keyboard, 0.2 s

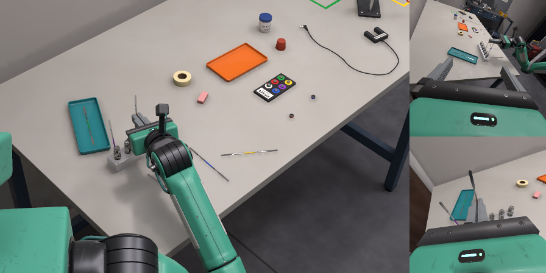R -126 1143 1198, -43 25 87, 90 0 44, 2. L -524 1049 1146, 90 27 34, 39 -17 -91, 110. Camera 1275, 2 71 71, 100 -3 0

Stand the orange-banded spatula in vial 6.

R> f20 s1 x2
